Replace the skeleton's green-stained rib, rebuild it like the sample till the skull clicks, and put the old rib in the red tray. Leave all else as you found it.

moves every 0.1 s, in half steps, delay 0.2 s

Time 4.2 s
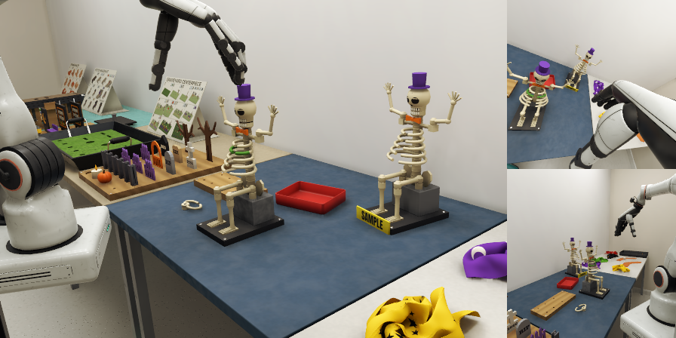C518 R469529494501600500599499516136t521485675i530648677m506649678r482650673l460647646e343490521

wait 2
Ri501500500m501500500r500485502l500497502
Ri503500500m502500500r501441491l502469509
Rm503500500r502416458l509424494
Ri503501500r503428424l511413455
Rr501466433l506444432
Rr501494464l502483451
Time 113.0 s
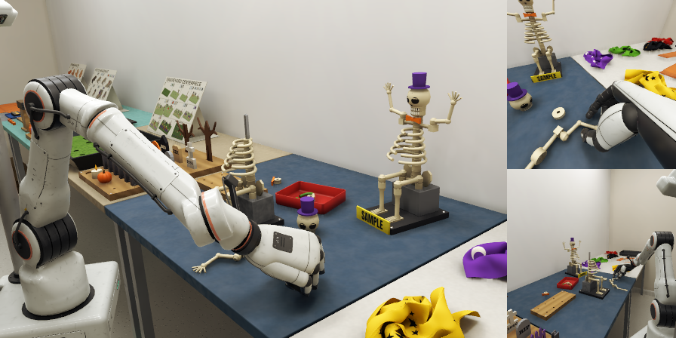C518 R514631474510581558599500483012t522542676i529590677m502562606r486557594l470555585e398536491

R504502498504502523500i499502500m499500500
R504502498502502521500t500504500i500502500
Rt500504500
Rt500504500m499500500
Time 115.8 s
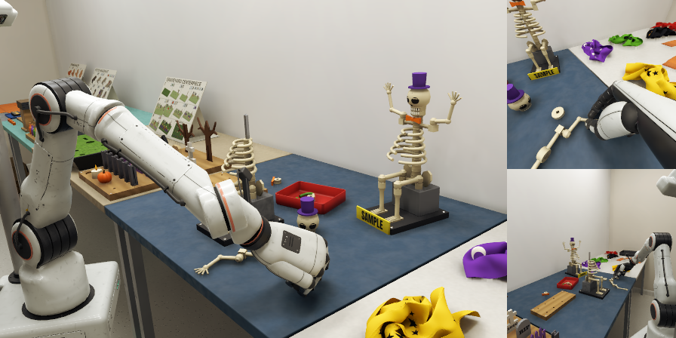C518 R515631474501582557598512482000t523570672i523592676m509562596r486557586l470557578e400538490

R499490510465498500500t500496501i500502501m500500502r500500501l501500501
R499492510466498498500t499484503i499504502m500500503r500500503l500498503
R499494510466498498500t499477504m500500503r499501505l500498504
R499496510467496500500t499480503i499501501m500500503l500498504
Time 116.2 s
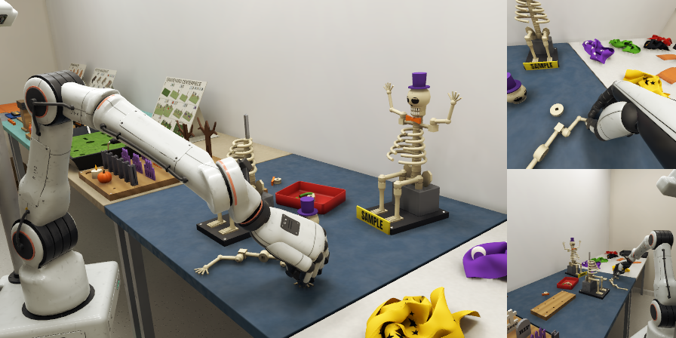C518 R515630475500593538598507481000t523566673i523594676m509562598r487557587l470557579e395534497

R499498510466496501500t500488502i499499501m500500503r499500503l500500503
R499498510465498500500t500494501i499497501m500500503r500500503l500500502
R499500510466498498500i499496500m500500503r500499502l500500502
R499502510472498498500i499496500m500500503
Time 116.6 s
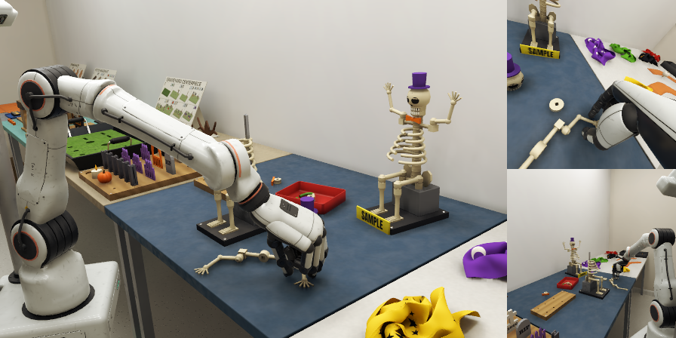C518 R515630476499599510598502481012t522545677i522595678m509562602r486558593l469555584e390532503

R500506506484498499500i500496500m499500503
R499506501
Ri500497500
hold
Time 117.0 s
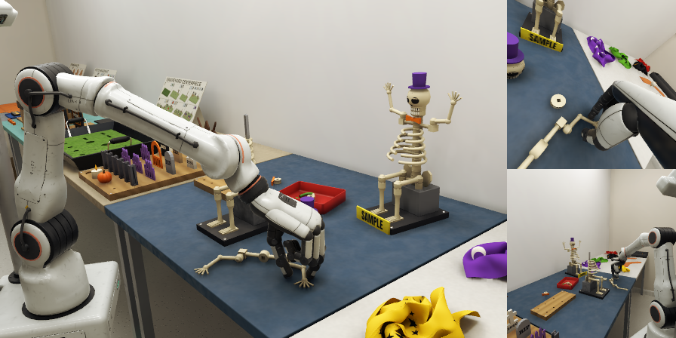C518 R515631476500600500598500482011t522544677i522591678m509562605r486557593l469555585e388531505

hold
Ri500497499
hold
hold
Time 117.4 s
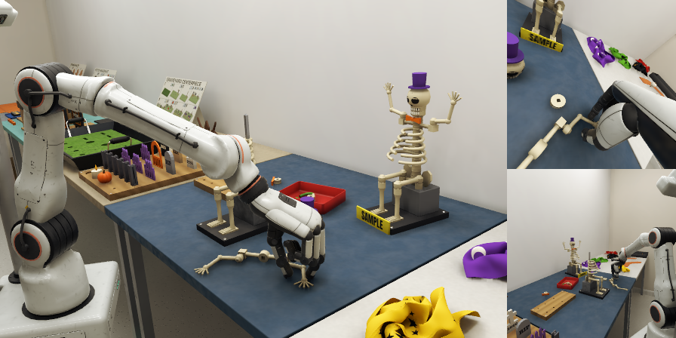C518 R515631476500600500598499482011t522544677i522590678m509562605r486557593l469555585e388531505

hold
Rt499499500i500499500
R497500500
R499498501501498501500m499500500
R507498501501490501500
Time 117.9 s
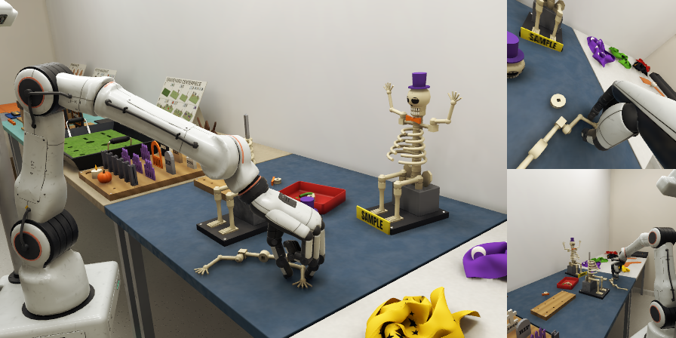C518 R515631476500600500598500482010t521543677i522589678m508562605r486557593l469555585e388531505

R515500498501484501500i501500500
R511500497500488500500i501501500
R501502499m499500501
Ri500503501
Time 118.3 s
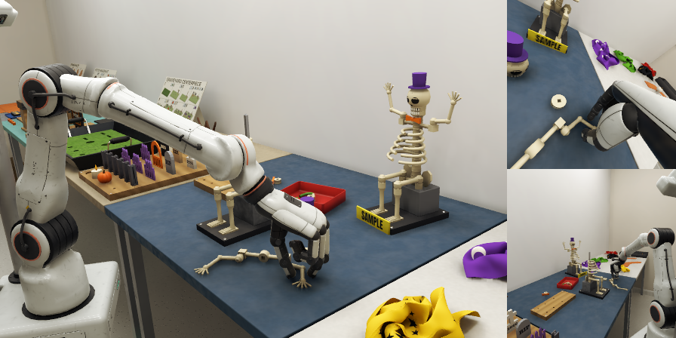C518 R517631476499600500600501491010t521543677i523588678m508562605r486557593l469555585e391532504

Rm499500500
Rm498500500
Ri499503501
hold
Ri499504501m499500500
Rt500504500i500499500
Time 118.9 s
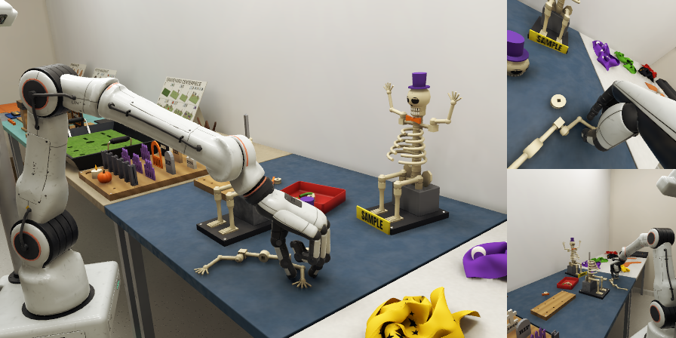C518 R517631476500600500600500491010t521543677i524588678m506562606r486557593l469555585e391532504

Rt500506500i502496500m499500500
Ri503496500m498500500
Rt500505500i503495500
Rt500505500i502496500
Rt500505500i501496500m499500500
Rt500505500i501496500
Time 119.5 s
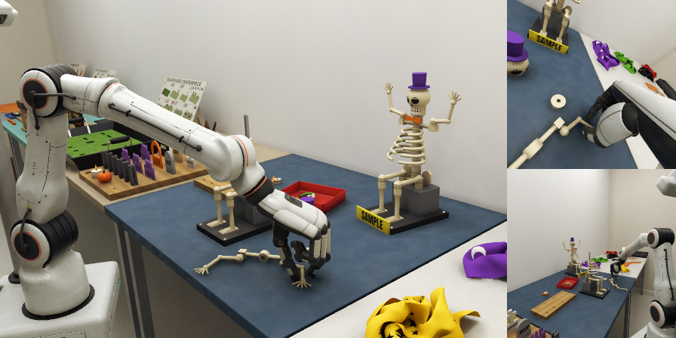C518 R517631476500600500600500491001t521550677i528583678m504562606r486557593l469555585e391532504

Rt500505500i501496500
Rt500505500i500496500
Rt500504499i499497499m501500500
Rt500506497i498494497m502500497r500501498l501501498
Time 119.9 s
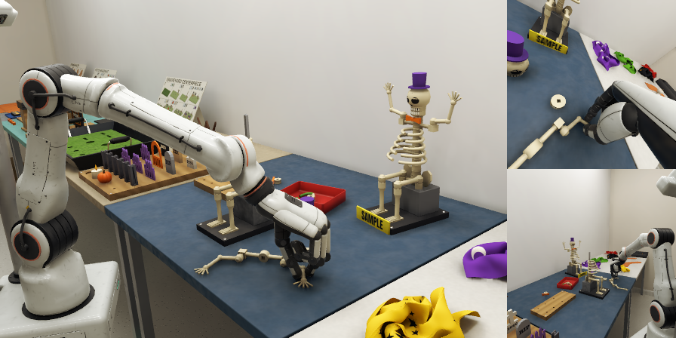C518 R517631476500600500600500491000t521555677i529580679m503562606r486557594l469555585e391532504

Rt501508497i499492497m502500496r500501496l501501497
Ri499492498m502500495l501501497
Rt501508498i498493498m502500496r500500496l500501497
hold
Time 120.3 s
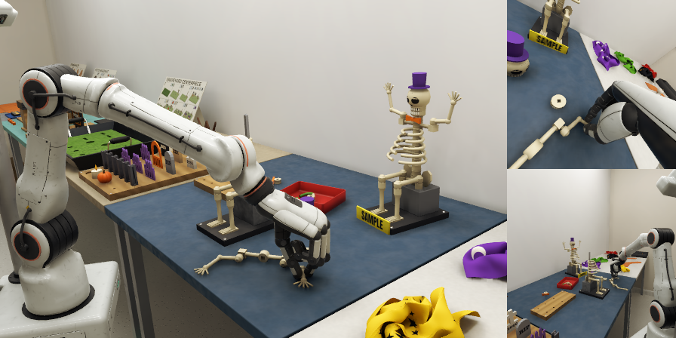C518 R517631476500600500600500491000t521556676i527578678m505562603r486558591l470556582e391532504

hold
Rm501500499l501500499
Rt501504499i500497499
Rt501500500i501500500m499500500l500500501
Rt500499500i500501500m499500501l500500501
Rt500498500i500502500
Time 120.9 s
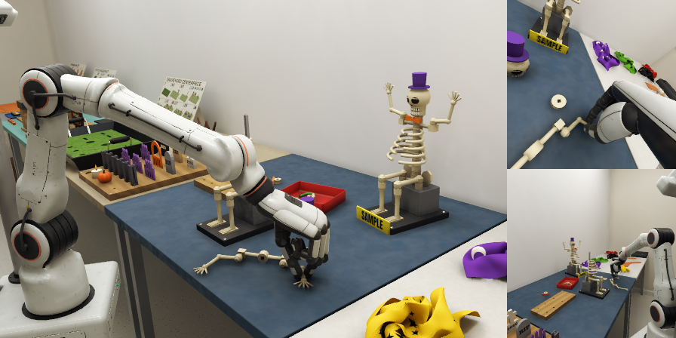C518 R517631476500600500600500491000t520556677i525578678m508562599r486558588l470557579e391532504

Rt500498500i500503500
Rt500497500i500504500
Rt501490500i498510500m501500502r500500503l500499502
Rt501483499i497518500m501500503l500500502
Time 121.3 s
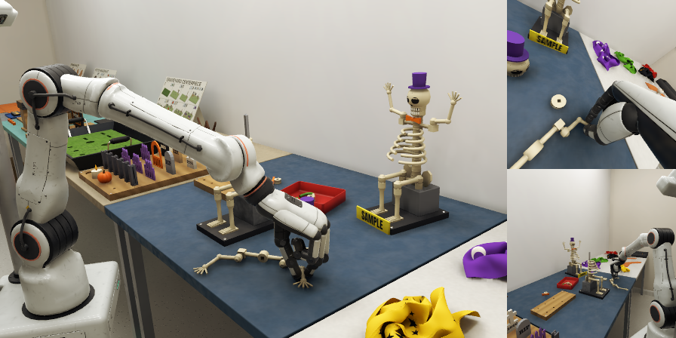C518 R517631476500600500600500491000t520553677i525580678m507562600r486558588l469557580e391532504

Rt501482499i496519500m501500503r500500503l500500502
Ri495515500m501500503r500500503l501500502
Rt501499500i496510500
Rt500504501m500500502r500500502
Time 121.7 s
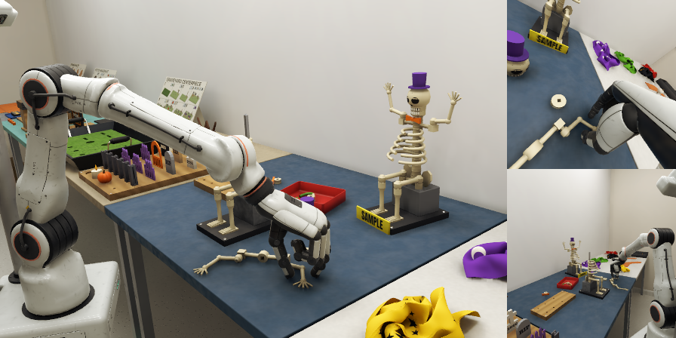C518 R517631476500600500600500491024t521535676i521598677m509562604r486557592l469556583e391532504

Rt500505501i498502500m500500501l501499501
Ri498500501
Ri500503501
Ri501497501
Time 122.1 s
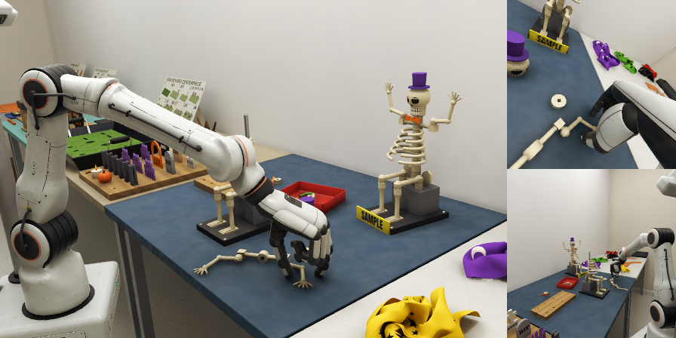C518 R517631476500600500600500491020t521540677i521601678m509562605r486557593l470555584e391532504

Ri501495500
hold
Ri500493500
Rt501504499i501495499
Rt501512497i502489497m500500496r500500497l500501497
Rt501517496i502484496m500500495r500500496l501500496
Rt501513497r500500496l501501496
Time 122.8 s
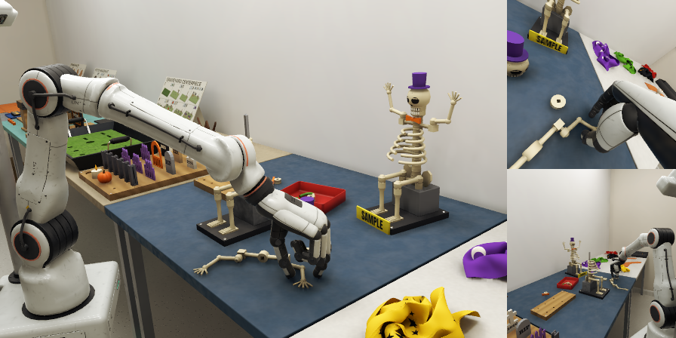C518 R517631476500600500600500491015t522542676i522595678m509562605r486557593l470555584e391532504

Rm500500495r500500496l501501496
R499490501t499485503i498511503m500500503r500500503l500500503
R499480501t499482504i498513504m500499505r500500503l500499502
R499466499m500500507
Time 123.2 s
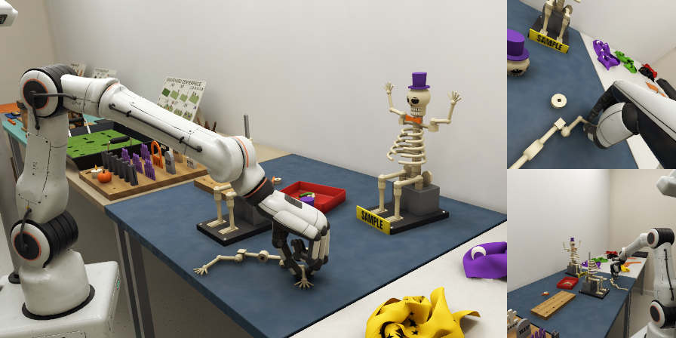C518 R517631476499600500600501491000t523556673i523581675m509562598r486557588l470556579e391532504

R499454499t499495501i499503501r500500503l500500502
R499448499
R500450500t500501500l500500502
R500466500
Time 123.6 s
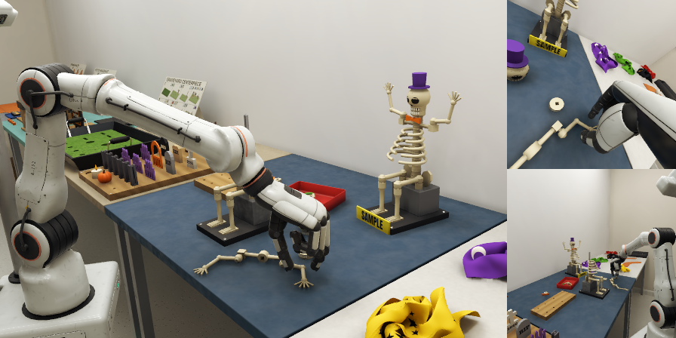C518 R517622476500600500600500491017t521539677i521593679m509562605r486557594l470555584e388531505

R500484500
hold
hold
hold
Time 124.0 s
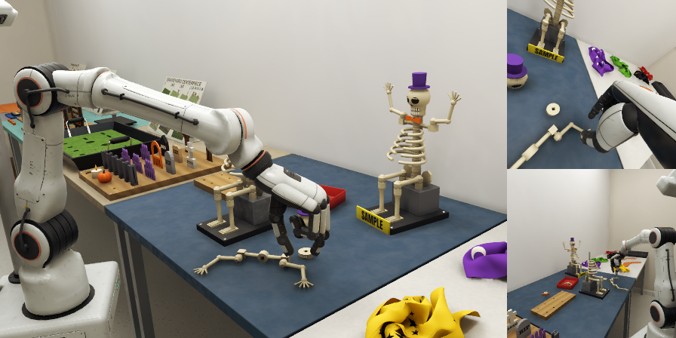C518 R517617476500600500600500491017t521539677i521593678m509562605r486557594l470555584e388531505

Rt500499500i500502500m499500501
Rt500487502i500513502m499498513
Rt500471503i503526503m497515544
Rt500454500i507536502m497554566
Rt501462497i507538497m497582555
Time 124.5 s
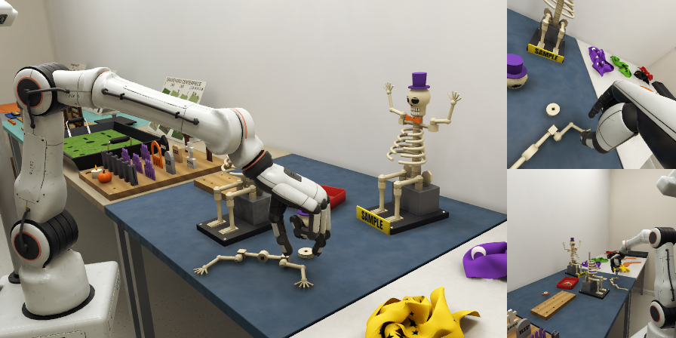C518 R517617476499600500600501491035t521527679i522606681m508561623r486557594l470555584e388531505

Rt501475496i508528496m503570527
Rt500488497i506516497
Ri505507498m503514499
hold
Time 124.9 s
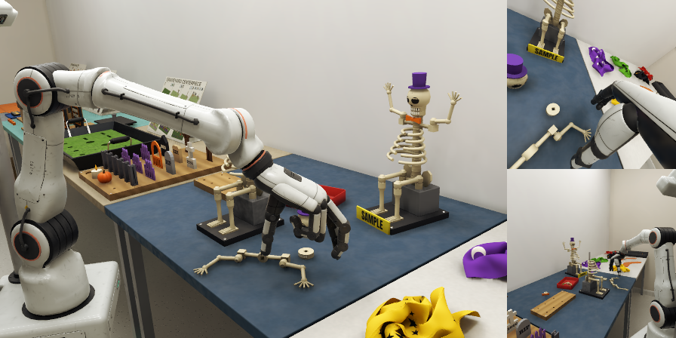C518 R517617476499600500600501491136t522487676i532647678m508644678r486557594l470555584e388531505

Rt500499500m500503500
R496496504500498500500t500505501i500496500m500493500
R493492507500490500500t500510501i500492499m500487500
R492488512500482500500t500514501i500493499m500488500
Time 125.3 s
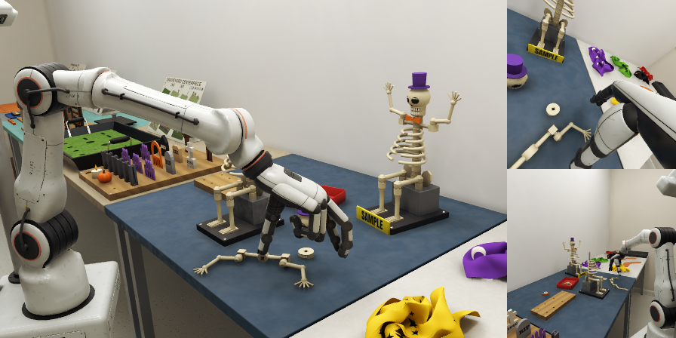C518 R517617476499600500600501491136t521485675i534642679m509648678r486557594l470555584e387531505

R491486513501472499500t500511501m500488500
R489486515501466499500i500494499m500488500
R489486515501464501500i500489500m500488500
R488486516501464501500t500501498i500488500m500488500
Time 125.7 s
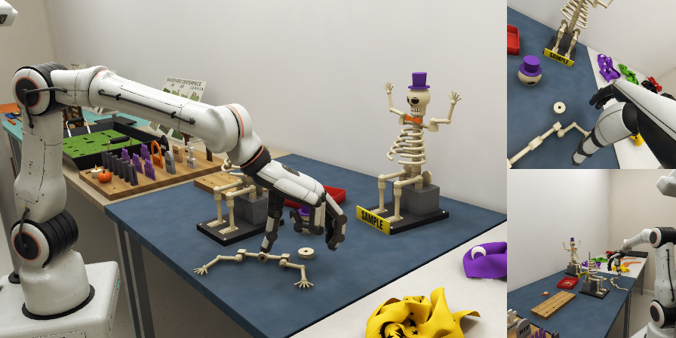C518 R515614479500600499599500515108t522501678i533632678m509628678r486557594l470555584e387531504

R488488516503464500500t500507499i500488500m500488500
R489490517503464500500t500509499i500488500m500488500
R489492517501464501500t500510500i500488500m500488500
R488494516503464503500t500511500i500488500m500488500
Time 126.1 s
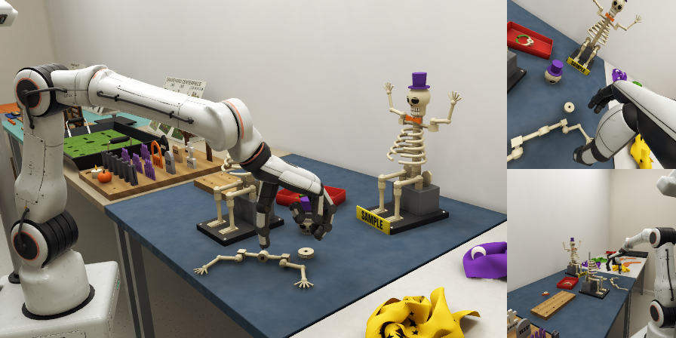C518 R513612483501600500592500539089t522506677i533618678m509615678r486557594l470555584e389532503

R488496516503464503500t500512500i500488500m500495500
R488500519501464501500t500511500i500495500m500495500
R488502519501464501500t500511500i500496500
R488508516503466503500t500511500
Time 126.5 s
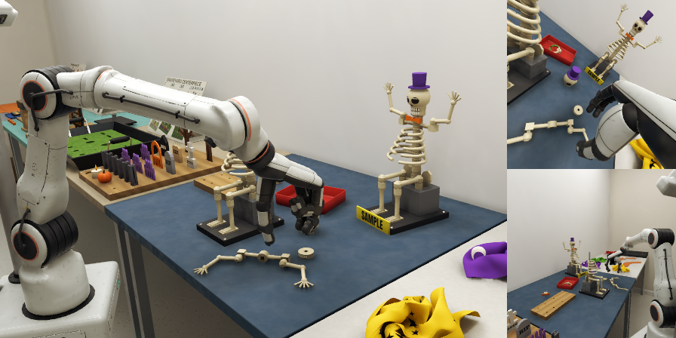C518 R510611487501600499575500566062t522521677i533604678m509604678r486557594l470555584e393533501

R491512513503464503500t500503500i500496500m500498500r500500499
R490518510501464501500t500501500i500499500m500499500
R493520507501464501500t500501500
R496520504501466501500t500508499i500498499m500497499r500500498l501500499
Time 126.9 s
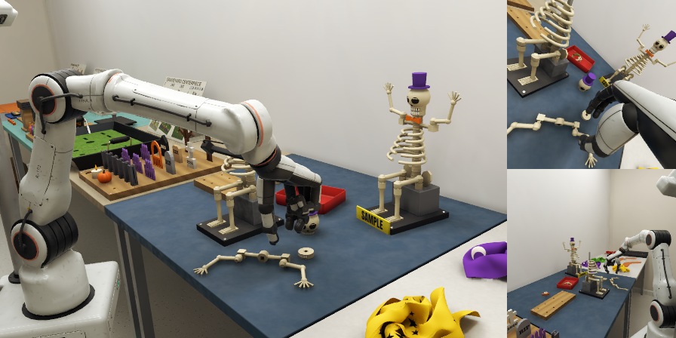C518 R509614490501600500558500582053t522527677i533601678m509602678r486557594l470555584e399535499

R497520503501470501500t500502500i500501500m500501500r499500500l501500500
R497516503500476503500t500501500m500501500r500500501
R499514501500484503500l500500501
R497510500
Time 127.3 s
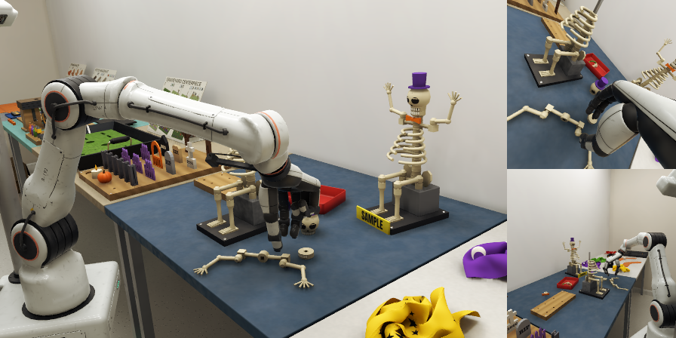C518 R508618491500600500536500593050t522531677i533602678m509602678r486557594l470555584e406539496

hold
hold
hold
hold
hold
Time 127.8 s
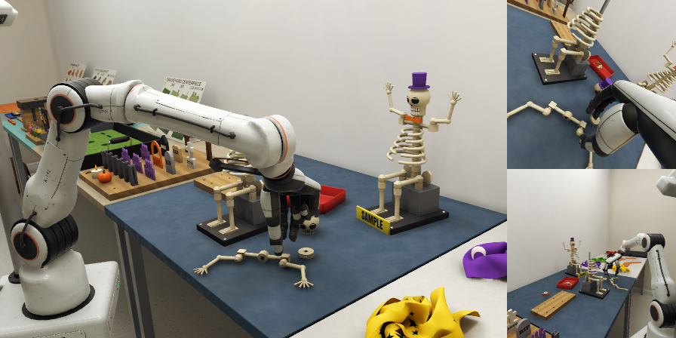C518 R508619491500600500535500594050t521531677i533602678m509602678r486557594l470555585e407539496

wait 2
R499514501500498500500t500501500i500499500
R500530503t500506499i500497499m500498499r500500498l500500499
R500540503t500502500i500498500m500498500r499500500l501500500
R499538501t500504500i500498500
R497532500t500508499i500496500m500496500r500501497l500501497
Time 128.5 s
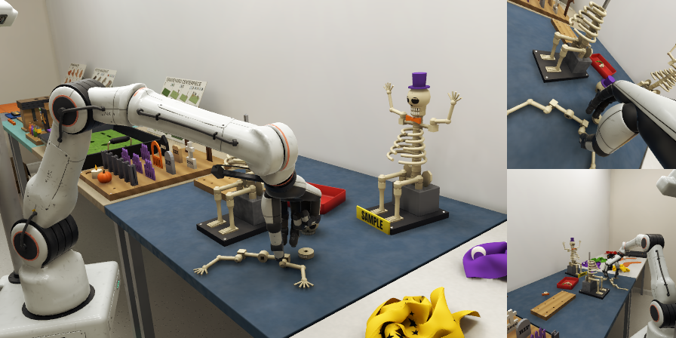C518 R509626491499600500534500594045t522534676i533600678m509601677r486557593l470555584e409540495

R497522500t500501500i500499500m500500501r500501500l500501500
R497510500t500497500m500500501r500500501l500500501
hold
R499498499
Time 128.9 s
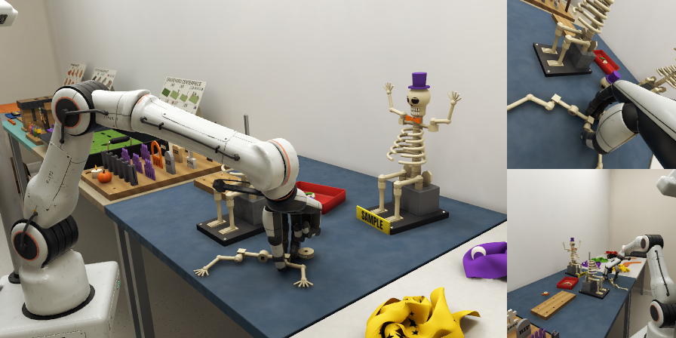C518 R509631491499600500534500594041t522536676i533598678m509599678r486557593l470556584e410541495

hold
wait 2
Rt500505500i500495500m500494499
R497498500t500510500i500490500m500488499
Rt500511500i500489500m500489500
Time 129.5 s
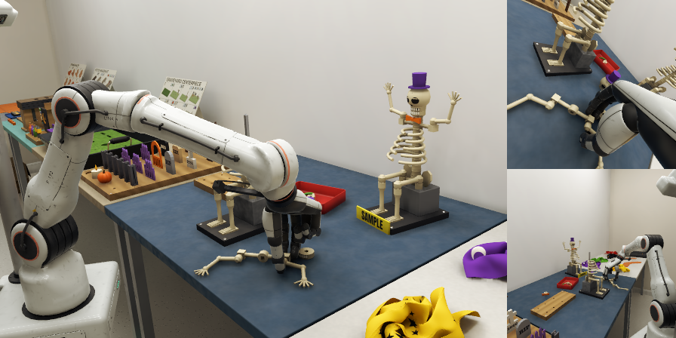C518 R509631491500600500534500594043t521534676i533598678m509599678r486557594l470555585e409541495

R499496501t500508500i500495500m500496500
Rt500499500i500500499
Rt500503499i500499499m500498499r500500498l501500498
Rt501507498i499496499m500496498r500500496l501500496
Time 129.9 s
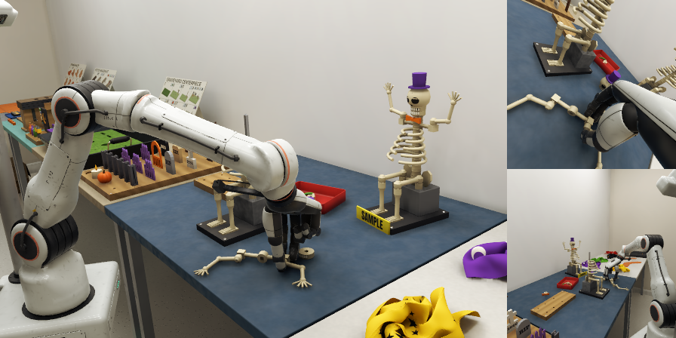C518 R509631491500600500534500594030t521540677i534591678m509591678r486557594l470555585e409541495

Rt501509497m500496498r500500496
Rt501510498i499494499m500495498r500500496l501501496
Rr500500496l501501496
Rr500501496
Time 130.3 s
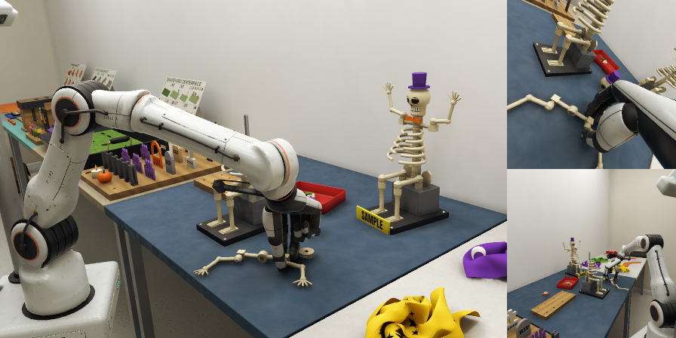C518 R509631491500600500534500594028t522541676i534591678m509590677r486557590l470556581e409541495

Rr500501496l500501497
Rr500501496l500501497
Rr500501496l500501497
Rr500501496l500501497
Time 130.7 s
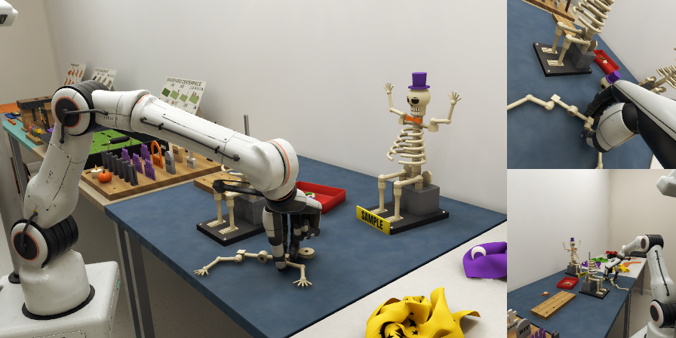C518 R509631491500600500534500594028t522541676i534590678m509590677r486557585l470557576e409541495

Rl500501497
Rr499502498l500501498
hold
Rr499502499l500501499
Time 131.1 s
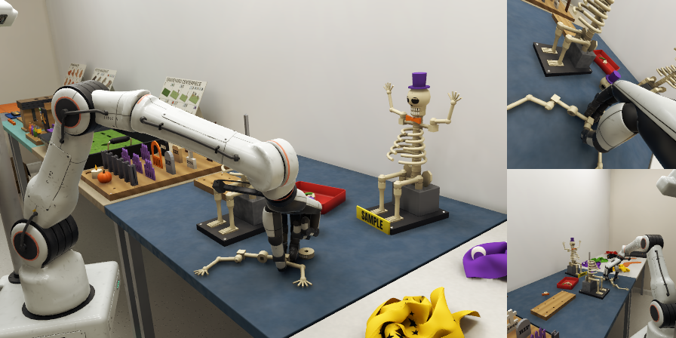C518 R509631491500600500534500594028t522541676i534590678m509590677r486561580l469560572e409541495

Rr500502499
hold
Rr500501499
hold
hold
hold
hold
hold
hold
hold
hold
hold
Rl500499500
Rr501500500
hold
hold
Rl500501500
Rr499500500
Rm500496499
Rl501500500
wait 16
Rt501506498i500497499m500497499
Rt500501500i500499500m500499500r501500500l499500500
Rt500499500i500501500m500501500
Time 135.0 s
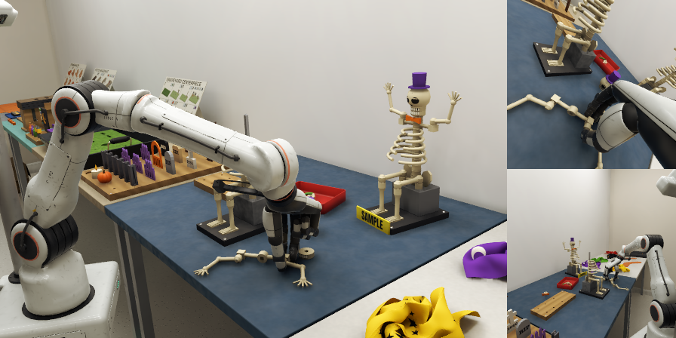C518 R509631491500600500534500594028t522541676i534590678m509590678r486561579l468560572e409541495

Rt500499500i500502500m500502500
Rt500498500i500502500m500503500r499500500l501500500
Rt500498500i500503500m500503500l501500500
Rt500498500
